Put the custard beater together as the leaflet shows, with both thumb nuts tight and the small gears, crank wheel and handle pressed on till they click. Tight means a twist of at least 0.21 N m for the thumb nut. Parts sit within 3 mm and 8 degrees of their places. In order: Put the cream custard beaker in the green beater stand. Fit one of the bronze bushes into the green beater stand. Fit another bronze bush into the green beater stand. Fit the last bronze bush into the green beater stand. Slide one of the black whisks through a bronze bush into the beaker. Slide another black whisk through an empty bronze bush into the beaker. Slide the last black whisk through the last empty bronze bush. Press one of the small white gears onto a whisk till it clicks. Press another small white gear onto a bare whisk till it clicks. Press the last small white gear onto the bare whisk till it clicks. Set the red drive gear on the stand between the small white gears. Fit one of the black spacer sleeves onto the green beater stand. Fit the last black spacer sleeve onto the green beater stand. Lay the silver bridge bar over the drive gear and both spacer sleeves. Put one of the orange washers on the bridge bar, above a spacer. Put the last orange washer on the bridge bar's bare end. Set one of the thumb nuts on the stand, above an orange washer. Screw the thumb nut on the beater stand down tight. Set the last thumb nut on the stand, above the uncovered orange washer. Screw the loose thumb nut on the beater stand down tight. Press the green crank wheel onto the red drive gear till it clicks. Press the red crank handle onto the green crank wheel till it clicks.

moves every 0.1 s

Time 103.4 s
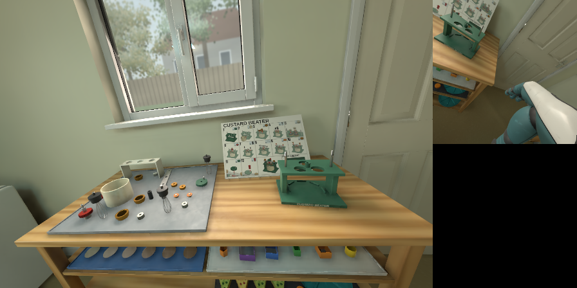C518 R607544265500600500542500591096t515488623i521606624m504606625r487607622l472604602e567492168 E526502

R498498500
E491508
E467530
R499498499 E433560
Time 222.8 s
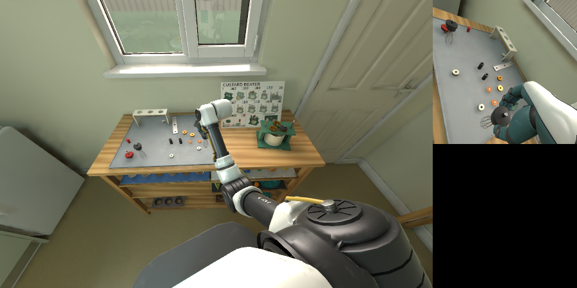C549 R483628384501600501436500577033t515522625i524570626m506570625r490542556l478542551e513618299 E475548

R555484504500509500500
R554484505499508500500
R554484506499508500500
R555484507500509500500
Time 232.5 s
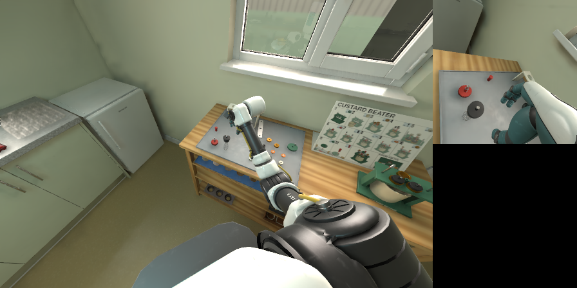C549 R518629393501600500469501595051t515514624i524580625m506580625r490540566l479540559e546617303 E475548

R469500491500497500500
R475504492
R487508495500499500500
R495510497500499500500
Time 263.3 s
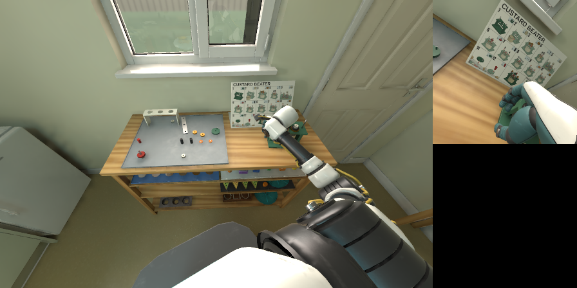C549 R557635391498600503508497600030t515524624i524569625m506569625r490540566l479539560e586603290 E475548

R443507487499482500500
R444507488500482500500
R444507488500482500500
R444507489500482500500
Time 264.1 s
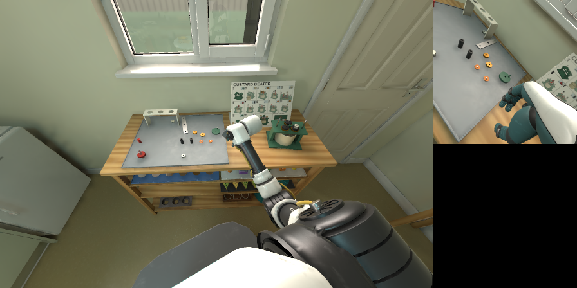C549 R511643382498600501457498590030t515524624i524569625m506569625r490540566l479539560e549625290 E475548

R444507491500482500500
R444507492500482500500
R444507493500482500500
R443507494500482500500
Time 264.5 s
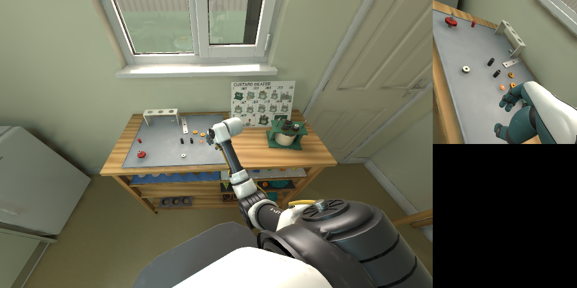C549 R488646379498600501435498576030t515524624i524569625m506569625r490540566l479539560e528626290 E475548

R444507494500483499500
R443507496500483500500
R444507497500483500500
R447506498500483500500
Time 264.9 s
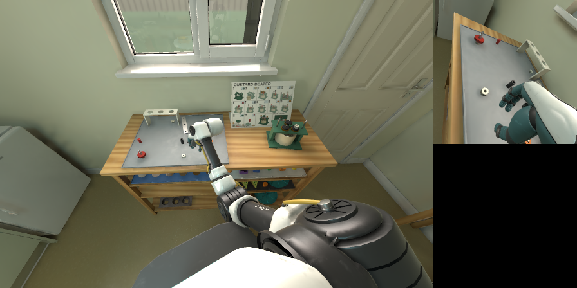C549 R465650377499600500418499558030t515524624i524569625m506569625r490540566l479539560e510621292 E475548

R450506498500484500500
R456507498500486500500
R467509498500489500500
R481512498500493500500
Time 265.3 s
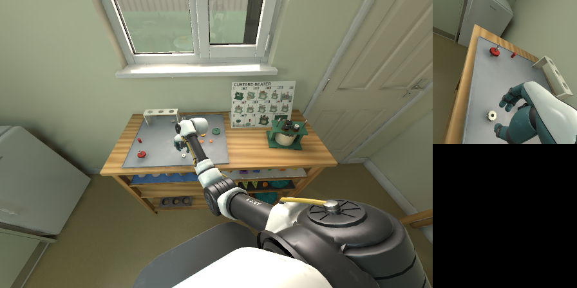C549 R449654377500600499409500541030t515524624i524569625m506569625r490540566l479539560e500614296 E475548

R493513498501496500500
R499508498
hold
R500499499500500501500
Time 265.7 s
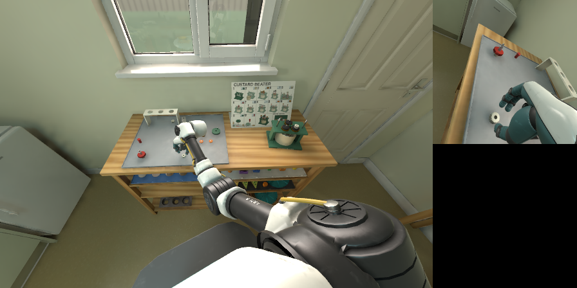C549 R448657377500600500408500539030t515524624i524569625m506569625r490540566l479539560e499613296 E475548

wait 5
R500498499
hold
R500498499
hold
hold
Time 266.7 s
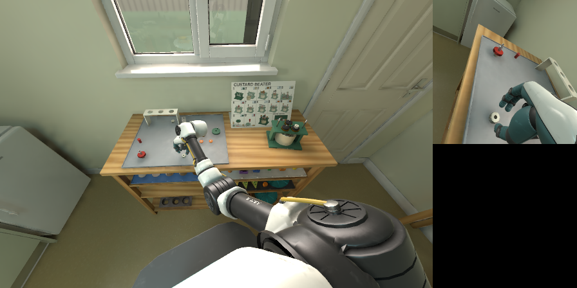C549 R448657377499600499408499539030t515524624i524569625m506569625r490540566l479539560e499613296 E475548

R498505499
R497512500
R497515500
R499514500501499499500
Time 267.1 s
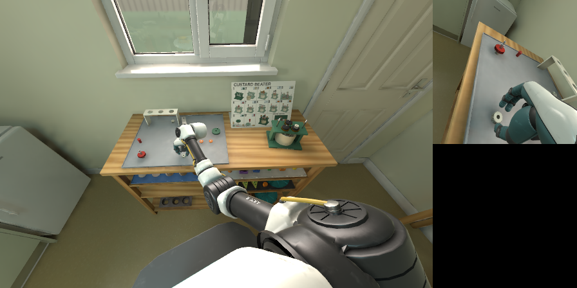C549 R447662378499600499408500539030t515524624i524569625m506569625r490540566l479539560e499613297 E475548

R500512499
R500508499500500500500
R499503498
R499500499
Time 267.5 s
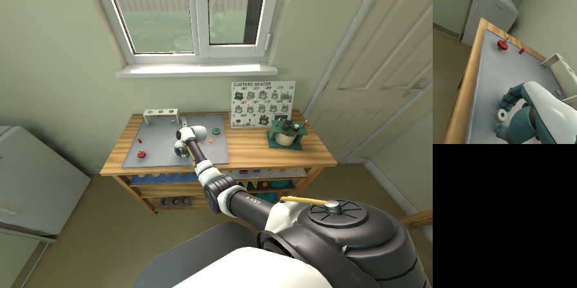C549 R447666378500600499408500538030t515524624i524569625m506569625r490540566l479539560e499613297 E475548

hold
R500498499
hold
Rt500504500i500495500m500496500
hold
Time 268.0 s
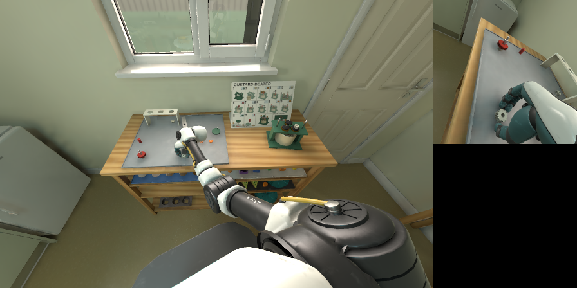C549 R447666378500600499408500538026t515526624i524567626m506567625r490540566l479539560e499613297 E475548

Rt500504500i500495500m500495500
Rt500504500i500495500m500495500
Ri500495500m500495500
Rt500503500i500494500m500495500
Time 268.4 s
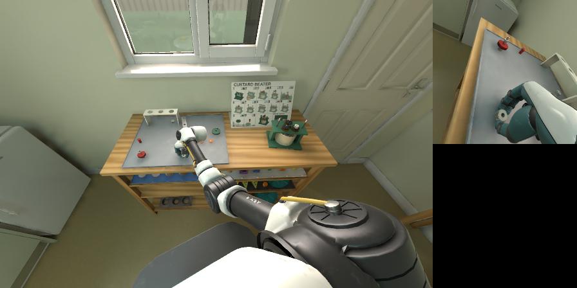C549 R447666378500600499408500538016t515530624i524561626m506561625r490540566l479539560e499613297 E475548

Rt500501500i500498500m500495500
Rt500499500i500500499m500495500
Rt501504499i499497499m500499499
Rt501511497i499493498m500498498r500500498l500501498
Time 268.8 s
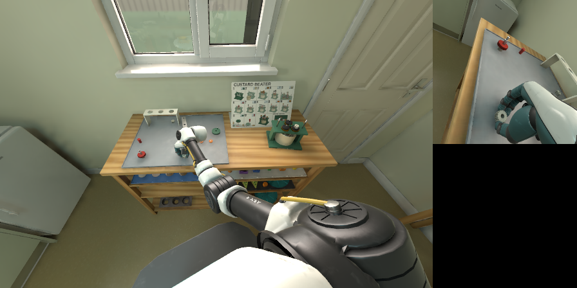C549 R447666378500600499408500538015t515529624i524560625m506559625r490540566l479539560e499613297 E475548

Rt501512497i499494499r500500497l501500497
Rt501512497i499494498m500496498l501500497
Rt502512497i499493498m500495498r500500497l501500497
Rr500500497
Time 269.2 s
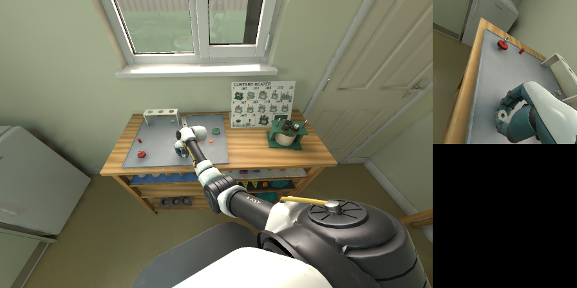C549 R447666378500600499408500538013t514531624i524559626m506559625r490540562l479539556e499613297 E475548

Rt502512497l500500498
Ri498492498r500500497l500500498
Rt502513497l500500498
R500497498t502513496i498492497m499494498r500501497l500501498
R500489499t502514496l500501498
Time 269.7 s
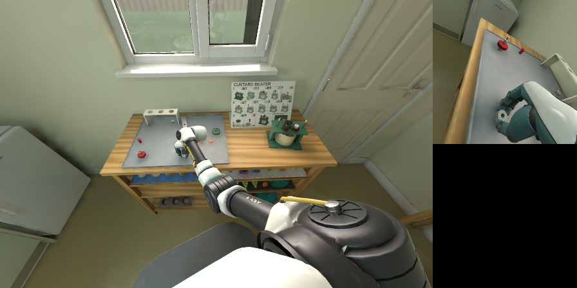C549 R447666378500600499408500538013t514531624i524559626m506559625r490540559l479540553e499613297 E475548

R503480499500501500500r500501498
R515475499500505500500i498491497l500501499
R531477499500509500500t503515496m500494497r499501499
R546479500500512500500t503516495r499501499l500501499
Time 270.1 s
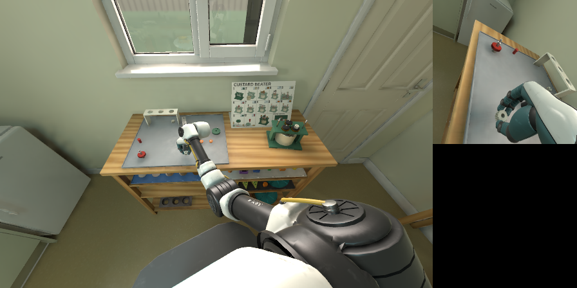C549 R454658378499600500411500545013t514531624i524559626m506559625r490541557l478541551e503616295 E475548

R553482500500513500500i498490496
R556484501499514500500r500501499
R555485502499514500500
R554484504500514499500
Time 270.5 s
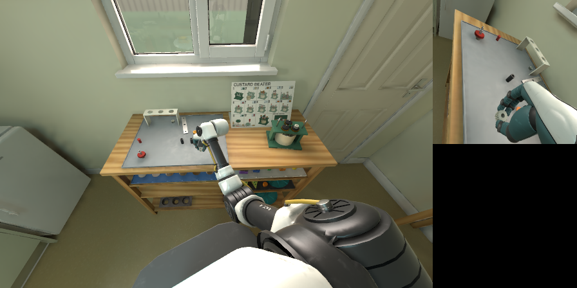C549 R476651379499600499421499561012t515531624i524559625m506558625r490543556l478541551e517623292 E475548

R556484505500514499500
R555484506500514500500
R555484507500514500500
R556484508500514499500
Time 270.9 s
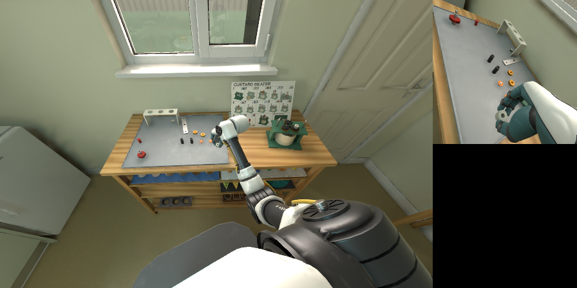C549 R499645382499600500435499576012t515531624i524559625m506558625r490543556l478541551e537624293 E475548

R556483509500514499500
R554484509500513500500
R553484509500513500500
R554484510500514500500
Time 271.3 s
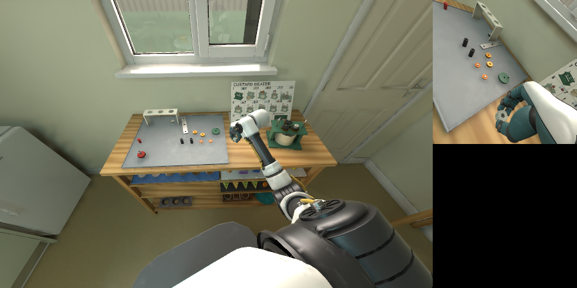C549 R523639386499600500451500587012t515531624i524559625m506558625r490543556l478541551e560619295 E475548

R554483511500514500500
R555483512500514499500
R553484512500514499500
R553484513500514500500
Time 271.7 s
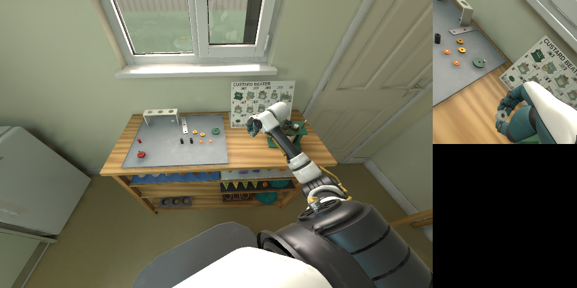C549 R545633391500600499470501595012t515531624i524559625m506558625r490543556l478541551e579607295 E475548

R554483515501514500500
R554484516501514499500
R553484516500514499500
R552483518500513500500
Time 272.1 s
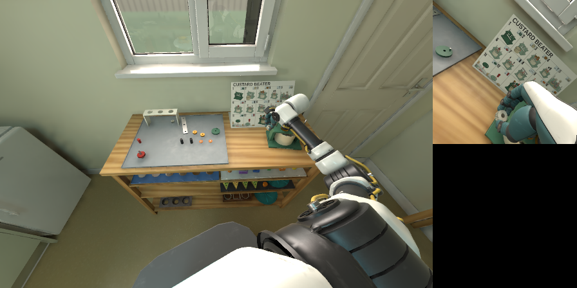C549 R568627398500600500490500599012t515531624i524559625m506558625r490543556l478541551e590594297 E475548

R551483519501513500500
R550485519501514499500
R546489517500513499500
R535501513500511499500
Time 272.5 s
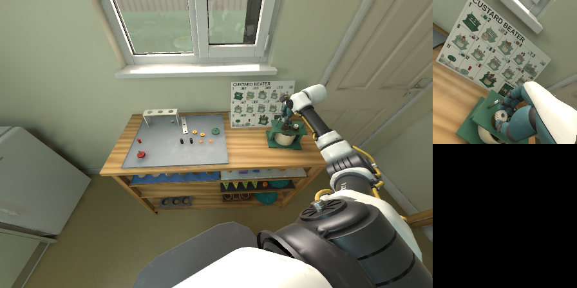C549 R589622406499600500509500600012t515531624i524559625m506558625r490543556l478541551e588589302 E475548

R523514509500509499500
R511520504500506499500t501516495
R502517501500503499500
R499509499
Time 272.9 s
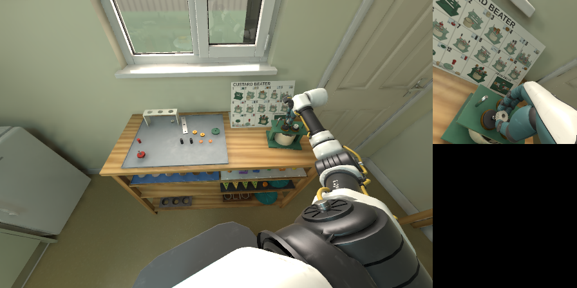C549 R596628409500600500518501598012t516531624i524558625m506559625r490543556l478541551e583592305 E475548

R498502498
hold
R499498498
hold
Rt500516495
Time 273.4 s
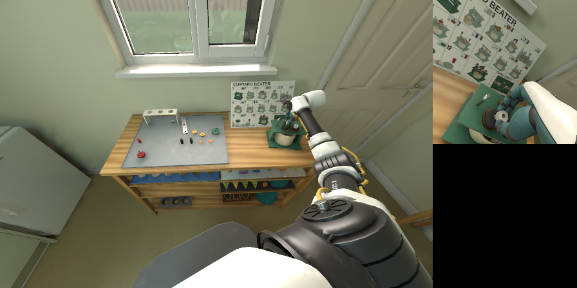C549 R596630409500600500518500598012t516531624i524558625m506559625r490543556l478541551e583592305 E475548

hold
R498499499501500500500
R498500499502500501500
R498502499503500501500
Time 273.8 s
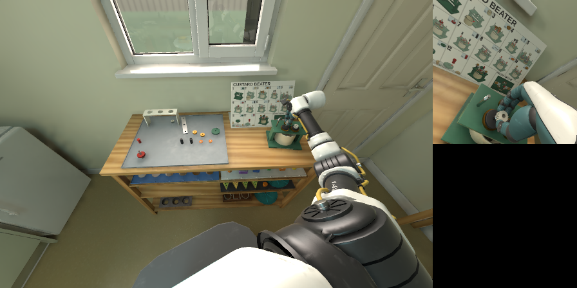C549 R595630409500600501518499598012t515531624i524558625m506559625r490543556l478541551e583592305 E475548

R498502499502500501500
R498503499501500501500
R498504499
R499505499
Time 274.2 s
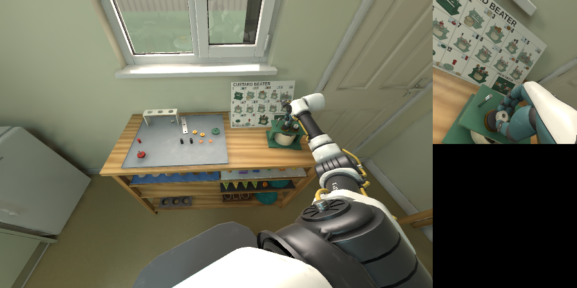C549 R595632410498600503518498598012t515531624i524558625m506559625r490543556l478541551e584593304 E475548

R499504499
R499503499
R499503498
R499504498
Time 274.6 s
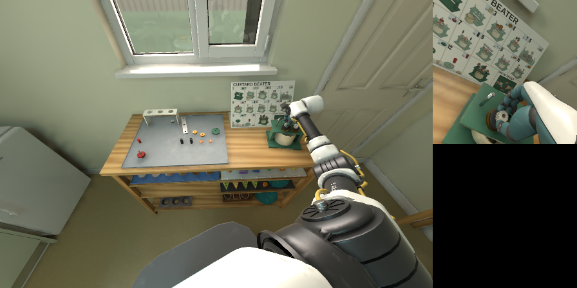C549 R595634410498600503518498598012t515531624i524558625m506559625r490543556l478541551e583594304 E475548

R499504498
R499504499
R499503499
R499503499
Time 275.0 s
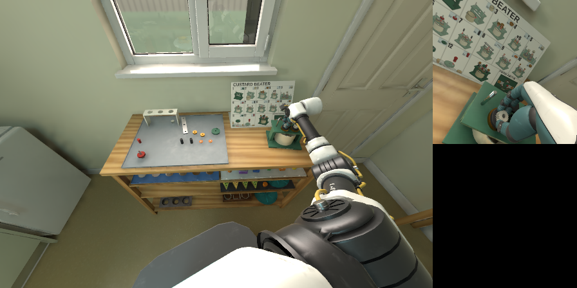C549 R595636410498600503518497598012t514531624i524558625m506559625r490543556l478541551e582595304 E475548

hold
R500502498
R500500498
R499498499
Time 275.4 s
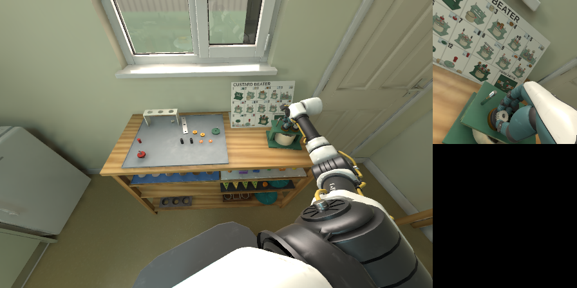C549 R595636410498600503518497598012t515531624i524558625m506559625r490543556l478541551e583595304 E475548

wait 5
R499499498
hold
hold
Rt500508498i499496499m500496499
Rt501500500i500499500m500499500
Rt500498500i500502500m500502500
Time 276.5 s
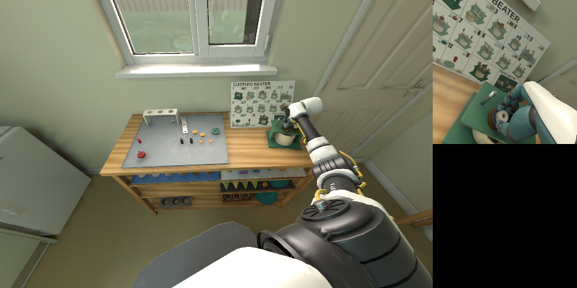C549 R595636410498600503518497598013t514531624i524558625m506560625r490543556l478541551e583595304 E475548

Rt500496500i500504500m500504500
Rt500496500i500505500m500505500
hold
Rt500499500m500503500
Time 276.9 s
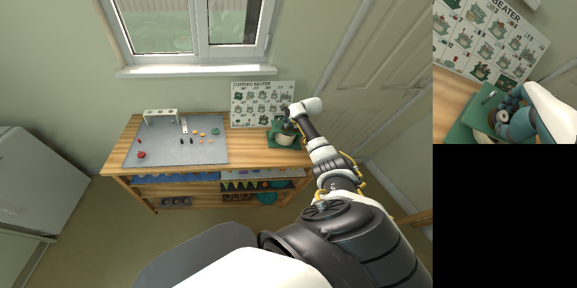C549 R595636410498600503518498598022t514526624i524563625m506564625r490543556l478541551e582595304 E475548

Rt500501500m500502500
R499493499
R499485499
R495477497503503501500i500502500r500498502l500499502
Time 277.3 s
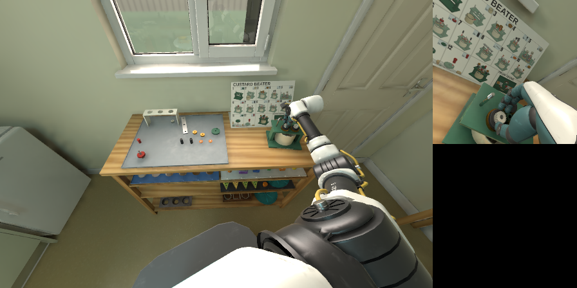C549 R595633410498600503519497598022t515527624i524564625m506566625r490543556l478541551e583594304 E475548

R487474493507506501500i500503500m500501500r500498506l500498505
R478476488511509501500r500500505l500499504
R469483484512511502500m501501500r500500503l501498503
R463489483513512503500r500500502l501499504
